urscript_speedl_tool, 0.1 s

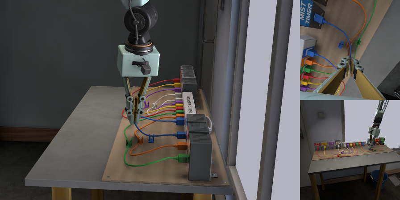R -42 451 1405, -5 98 18, -97 -1 -23, 3. Base. Camera 1330, 1 27 96, 100 -3 0

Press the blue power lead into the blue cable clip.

speedl(in_tool([0.006, -0.110, -0.002, -0.04, -0.44, -0.16]), a=5)
rq_move(255)
set_base([0.000, 0.000, 0.00])
